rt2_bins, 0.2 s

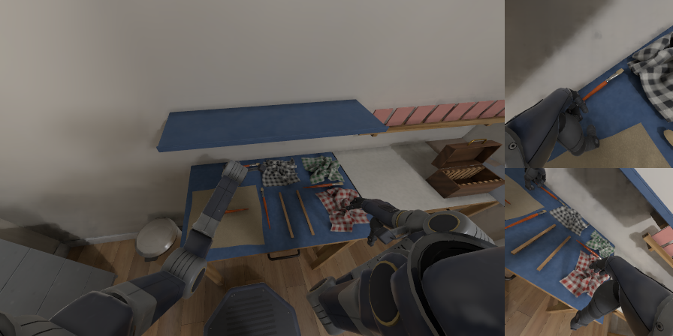R 277 -385 921, 0 0 -100, 100 0 0, 96, tips 15 -12 123, 21 106 124, 4 106 125, -13 107 122, -28 104 102. L 594 -14 822, 8 1 -100, -99 -7 -8, 14, tips 17 -26 107, 17 -68 108, 6 -44 74, -10 -40 66, -22 -40 59. Base. Head -9 49. Camera 110 -13 1442, 65 -10 -75, -15 -99 0

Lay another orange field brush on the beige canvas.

0 128 128 128 128 128 128 0 128 128 128 128 128 128 128 128 128 128 128 128 128 128 128 143 122 126 128 129 130 216 128 128 128 128 128 128 128 128 128 128 128 128 128 128 128 128 128 128 128 128
